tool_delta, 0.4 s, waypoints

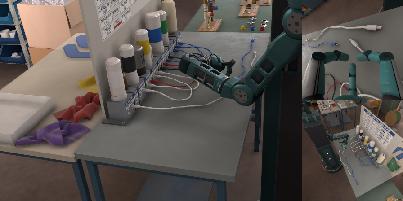R 229 788 1460, 48 82 31, -68 58 -45, 22, tips 0 -19 137, 17 10 136, -17 10 136. Base. Camera 850, -6 50 86, 99 12 0

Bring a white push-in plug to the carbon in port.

R518494561500505507501i500500500m500501500 B500500500
